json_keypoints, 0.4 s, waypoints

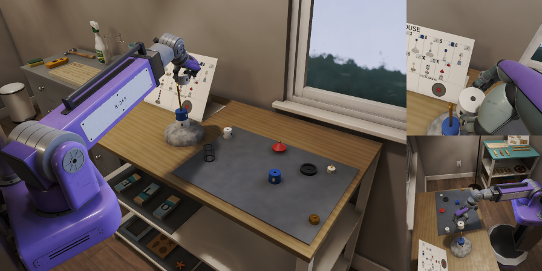R 604 316 1090, -6 46 -88, 99 13 0, 40, tips 15 18 122, 24 72 123, 6 74 123, -8 29 65, -16 31 56. Camera 23 -703 1565, 45 71 -54, 81 -58 -9
{"arm": {"points": [611.6, 260.6, 1196.0, 574.3, 312.2, 1089.9, 634.2, 320.0, 1089.8], "thumb": [15.0, 17.8, 121.7], "index": [23.5, 72.3, 122.8], "middle": [6.3, 74.1, 122.6], "ring": [-7.7, 28.7, 64.8], "little": [-16.5, 30.6, 56.5]}}

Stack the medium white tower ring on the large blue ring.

{"arm": {"points": [605.6, 299.1, 1192.6, 576.3, 349.5, 1085.3, 621.3, 355.4, 1085.4], "thumb": [16.3, 31.2, 118.9], "index": [22.7, 66.0, 122.0], "middle": [6.2, 65.6, 120.5], "ring": [-7.9, 28.8, 63.1], "little": [-16.5, 30.9, 57.9]}}
